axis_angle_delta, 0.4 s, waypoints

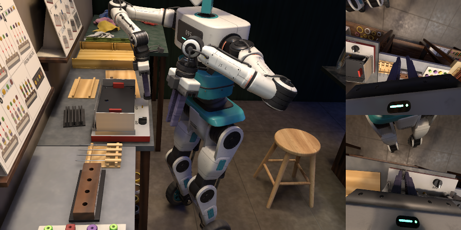R 297 -73 98, -14 5 -99, 36 93 -1, 11. L 398 350 212, 21 0 -98, 0 100 0, 19. Base. Camera 881 1189 806, -43 -75 -51, -88 47 7

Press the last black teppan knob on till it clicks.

right position: 3.4 2.4 -0.8; rotation: 0.34 -0.20 -0.92 1.7; gripper: 0.0
left position: 0.0 0.0 0.0; rotation: -0.93 -0.07 -0.37 0.1
base: 0.0 0.0 0.0
